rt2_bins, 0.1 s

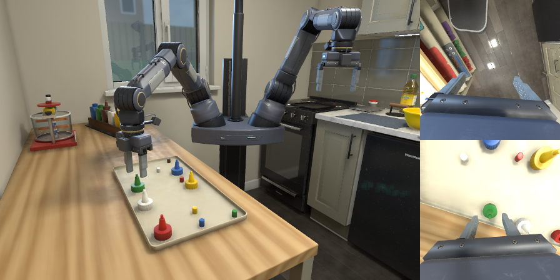R 621 -366 70, 0 0 -100, 57 82 0, 54. L 431 309 305, 0 0 -100, 0 100 0, 110. Base. Camera 1354 -134 395, -96 0 -29, 0 100 0

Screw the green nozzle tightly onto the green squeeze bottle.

0 128 128 118 128 128 128 130 128 128 128 128 128 128 0 128 128 128
